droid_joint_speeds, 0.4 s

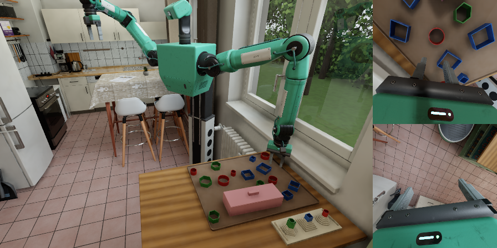R joints 5 128 23 103 -45 104 -154, 396 -419 709, 0 0 -100, 0 100 0, 110. L joints -3 109 -88 109 -51 -1 -26, 73 652 93, 0 0 -100, 21 -98 0, 40. Torso joints 853. Base. Camera 996 850 757, -66 -60 -45, -66 75 -2

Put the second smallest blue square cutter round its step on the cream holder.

[0.01, 0.00, 0.00, 0.01, 0.00, 0.00, 0.00, 0.00, -1.05, -0.08, 0.53, 0.48, 0.37, -0.82, -0.82, 0.63, 0.000, 0.000, 0.000, 0.000]
